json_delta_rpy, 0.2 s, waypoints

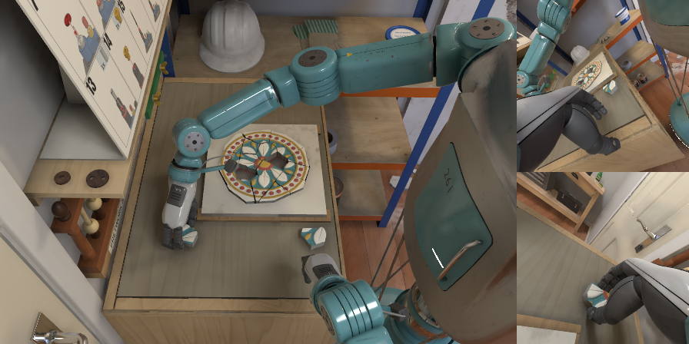R 616 -82 31, 0 1 -100, 39 92 1, 40, tips 16 19 125, 21 73 125, 4 74 125. L 349 83 87, 0 0 -100, -19 98 0, 50, tips 15 -14 125, 21 -79 126, 4 -79 125. Base. Camera 479 389 842, -3 -62 -79, -100 3 1

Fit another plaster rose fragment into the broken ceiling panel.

{"right": {"position": {"x": 0.2, "y": 0.1, "z": 0.5}, "rotation": {"roll": 0.0, "pitch": -0.1, "yaw": 0.0}, "grip": 0.23, "thumb": {"thumb_x": 0.0, "thumb_y": 3.5, "thumb_z": 0.0}, "index": {"index_x": -0.5, "index_y": -2.6, "index_z": 0.0}, "middle": {"middle_x": 0.0, "middle_y": -3.5, "middle_z": 0.1}}, "left": {"position": {"x": 0.2, "y": 0.0, "z": 0.1}, "thumb": {"thumb_x": 0.1, "thumb_y": -0.1, "thumb_z": 0.0}, "index": {"index_x": -0.1, "index_y": -0.5, "index_z": 0.0}, "middle": {"middle_x": 0.0, "middle_y": -0.1, "middle_z": 0.0}}}
